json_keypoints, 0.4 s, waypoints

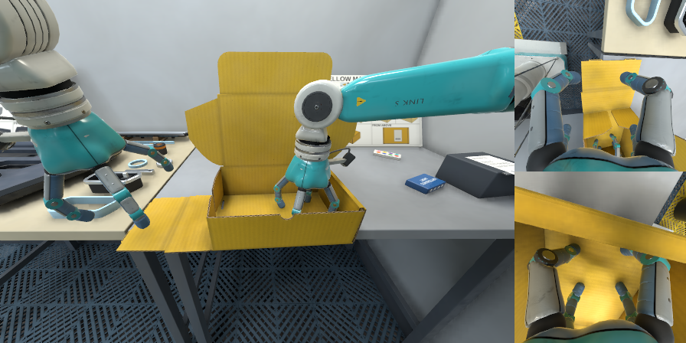R 461 -96 835, 0 0 -100, -89 45 0, 75, tips 0 -45 123, 45 0 123, 0 43 122, -45 0 122. L 390 212 925, 21 -2 -98, 63 77 12, 110, tips 0 45 123, 44 0 123, 0 -79 117, -80 0 117. Base. Head 0 29. Camera 165 0 1089, 88 0 -48, 0 -100 0
{"right": {"points": [461.5, -96.0, 954.6, 503.2, -117.4, 834.4, 418.8, -74.5, 834.8], "thumb": [0.0, -44.6, 122.8], "index": [44.8, 0.0, 122.7], "middle": [0.0, 43.5, 122.4], "ring": [-45.1, 0.0, 122.5]}, "left": {"points": [364.9, 214.1, 1041.8, 431.3, 262.1, 932.6, 349.4, 162.3, 916.4], "thumb": [0.0, 44.7, 123.0], "index": [44.3, 0.0, 123.3], "middle": [0.0, -78.9, 116.6], "ring": [-80.5, 0.0, 116.7]}, "base": [0.0, 0.0, 0.000], "head": [0.001, 0.500]}

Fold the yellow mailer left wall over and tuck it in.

{"right": {"points": [462.4, -98.1, 942.5, 504.9, -118.5, 822.2, 419.9, -75.2, 822.7], "thumb": [0.0, -44.8, 123.1], "index": [36.5, 0.0, 124.0], "middle": [0.0, 44.4, 122.6], "ring": [-54.0, 0.0, 123.1]}, "left": {"points": [324.1, 223.5, 1003.8, 396.5, 277.9, 898.3, 312.9, 167.4, 877.1], "thumb": [0.0, 43.9, 123.0], "index": [44.4, 0.0, 123.2], "middle": [0.0, -90.1, 111.6], "ring": [-92.2, 0.0, 110.0]}, "head": [-0.001, 0.500]}
